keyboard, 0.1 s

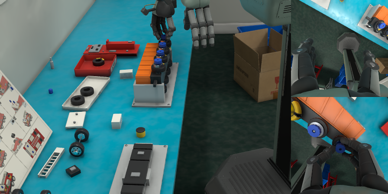R 30 650 1657, -1 100 0, -57 0 82, 22, tips 0 -18 144, 23 11 145, 0 22 147, -23 13 145. L 112 489 1248, 0 100 0, -24 0 97, 126, tips 0 76 145, 23 -74 147, 0 -74 147, -23 -74 147. Base. Camera 808, -3 49 87, 100 7 0

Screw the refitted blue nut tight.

R> s1 k1 e12 x15
